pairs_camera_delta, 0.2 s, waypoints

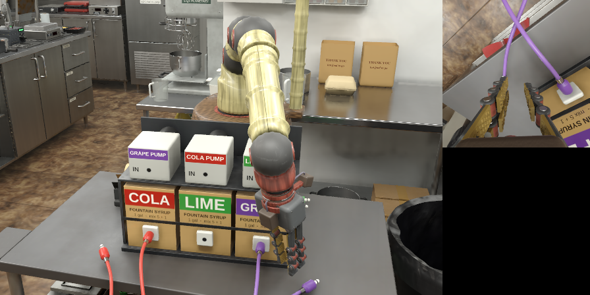R 145 240 1022, 19 82 54, -68 -28 67, 28. Base. Camera 697, 0 -93 -38

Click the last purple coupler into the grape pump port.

position x=+16 y=+22 z=-13 rotation rx=-1.2 ry=+10.2 rz=+4.9 | base forward=-1 left=+0 turn_left=+0.0
